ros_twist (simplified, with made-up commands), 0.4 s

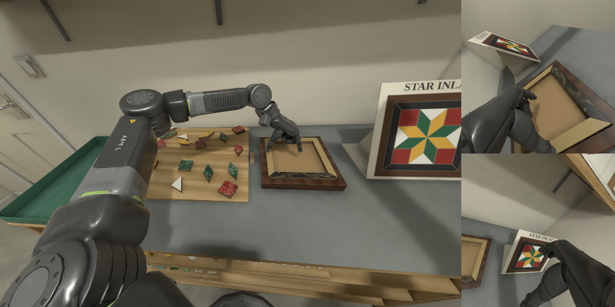R 600 -116 1228, 0 0 -100, 100 0 0, 96, tips 15 -12 123, 21 106 124, 4 106 125, -13 107 122, -28 104 102. L 584 171 911, 0 0 -100, -50 87 0, 70, tips 15 11 123, 17 -105 124, 6 -42 77, -10 -40 65, -21 -39 59. Base. Head 36 35. Camera 137 53 1289, 57 48 -66, 58 -81 -8

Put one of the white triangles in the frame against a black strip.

right_twist: {linear: {x: 0.000, y: 0.000, z: 0.000}, angular: {x: 0.00, y: 0.00, z: 0.00}}
right_gripper: {position: 0.096}
right_thumb: {thumb_x: 0.000, thumb_y: 0.000, thumb_z: 0.000}
right_index: {index_x: 0.000, index_y: 0.000, index_z: 0.000}
right_middle: {middle_x: 0.000, middle_y: 0.000, middle_z: 0.000}
right_ring: {ring_x: 0.000, ring_y: 0.000, ring_z: 0.000}
right_little: {little_x: 0.000, little_y: 0.000, little_z: 0.000}
left_twist: {linear: {x: -0.006, y: 0.022, z: 0.002}, angular: {x: -0.04, y: -0.02, z: 0.00}}
left_gripper: {position: 0.054}
left_thumb: {thumb_x: 0.000, thumb_y: -0.041, thumb_z: 0.003}
left_index: {index_x: 0.001, index_y: 0.027, index_z: 0.003}
left_middle: {middle_x: 0.001, middle_y: -0.004, middle_z: -0.005}
left_ring: {ring_x: 0.000, ring_y: 0.000, ring_z: 0.003}
left_little: {little_x: 0.000, little_y: 0.000, little_z: 0.000}
cmd_vel: {linear: {x: 0.000, y: 0.000}, angular: {z: 0.000}}
head: {pan: 0.00, tilt: 0.00}
